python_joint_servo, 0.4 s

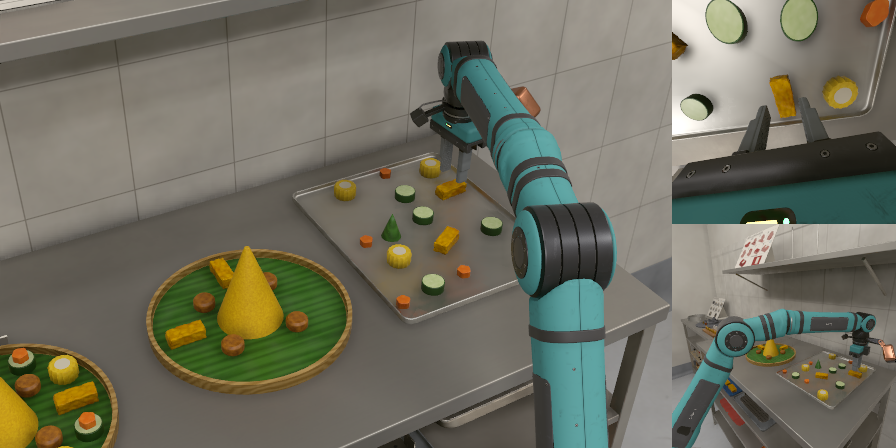R joints 15 27 67 0 85 64, 902 -220 57, 0 0 -100, 98 20 0, 38. Base. Camera -423 566 1023, 75 -31 -58, -37 -93 2
arm.servo_j([0.256, 0.479, 1.175, 0.002, 1.479, 1.111])
arm.gripper.move(0.038)
base.move(0.000, 0.000, 0.000)

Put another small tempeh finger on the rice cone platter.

arm.servo_j([0.255, 0.479, 1.209, 0.003, 1.446, 1.102])
